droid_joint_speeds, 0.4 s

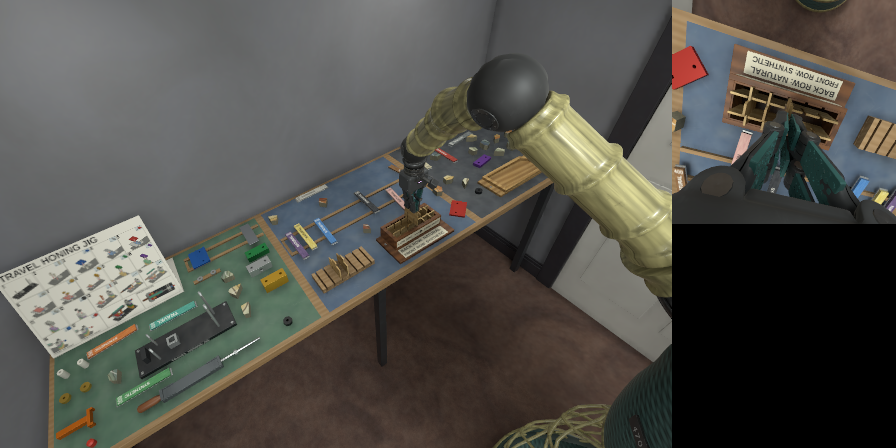R joints 132 9 -46 101 41 -45 -25, 606 -661 139, 0 0 -100, 72 70 0, 3. Torso joints 640. Base. Camera 590 233 954, 23 -67 -71, -97 -21 -11

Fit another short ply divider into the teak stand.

[-0.01, 0.01, 0.01, 0.00, 0.00, 0.02, 0.00, 1.00, 0.000, 0.000, 0.000, 0.000]
